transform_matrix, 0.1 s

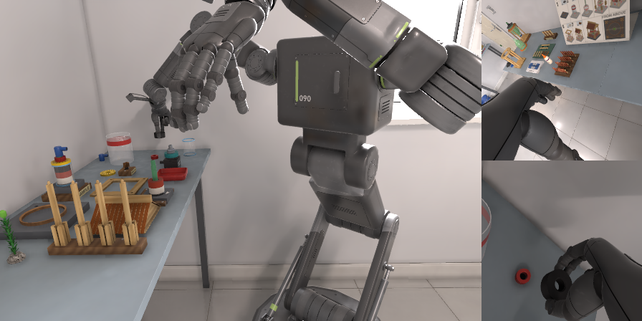R 81 -759 121, 0 -2 -100, -66 -75 2, 40, tips 15 14 124, 23 69 125, 6 69 125, -10 40 59, -21 40 53. L 549 91 352, 0 0 -100, -100 0 0, 96, tips 15 12 123, 21 -106 124, 4 -106 125, -13 -107 122, -28 -104 102. Base. Camera 837 397 419, -71 -64 -31, -66 75 -3
right matrix: 0.747 -0.664 0.000 0.081 -0.664 -0.747 -0.021 -0.759 0.014 0.015 -1.000 0.121; gripper: 0.040; thumb: 0.015 0.014 0.124; index: 0.023 0.069 0.125; middle: 0.006 0.069 0.125; ring: -0.010 0.040 0.059; little: -0.021 0.040 0.053
left matrix: 0.000 -1.000 -0.002 0.549 -1.000 0.000 0.000 0.091 0.000 0.002 -1.000 0.352; gripper: 0.096; thumb: 0.015 0.012 0.123; index: 0.021 -0.106 0.124; middle: 0.004 -0.106 0.125; ring: -0.013 -0.107 0.122; little: -0.028 -0.104 0.102
base: 0.000 0.000 0.000

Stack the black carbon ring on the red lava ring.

right matrix: 0.919 -0.393 0.006 0.122 -0.393 -0.920 -0.006 -0.702 0.008 0.003 -1.000 0.133; gripper: 0.025; thumb: 0.015 0.027 0.123; index: 0.023 0.062 0.124; middle: 0.006 0.062 0.123; ring: -0.010 0.041 0.057; little: -0.021 0.041 0.051
left matrix: 0.000 -1.000 -0.003 0.549 -1.000 0.000 0.000 0.091 0.000 0.003 -1.000 0.352
